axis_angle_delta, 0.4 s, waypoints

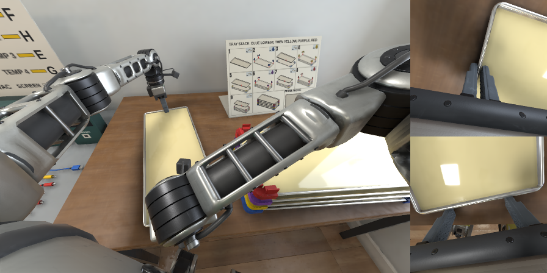R 198 95 895, 16 11 -98, 55 -83 0, 86. L 589 355 900, -5 -16 -99, -83 -55 13, 7. Base. Camera 118 24 1281, 67 21 -71, 29 -96 0

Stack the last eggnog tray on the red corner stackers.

right position: 1.6 0.9 0.4; rotation: 0.46 -0.86 -0.22 2.4; gripper: 8.6
left position: -0.8 -1.1 -0.1; rotation: -0.50 0.83 -0.26 2.1; gripper: 0.0
base: 0.0 0.0 0.0
